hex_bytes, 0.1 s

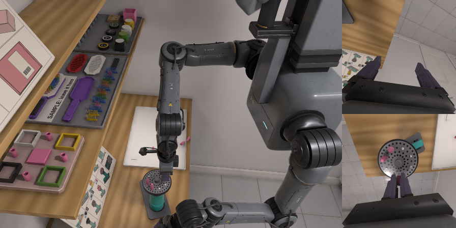R 16 935 660, 1 100 1, -1 -1 100, 12. L -10 971 398, -46 88 -12, 13 -6 -99, 94. Base. Camera 1175, 3 67 74, 100 -4 0

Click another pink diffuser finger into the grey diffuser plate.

8067EB850800800800FEC800800800800800800000800800800
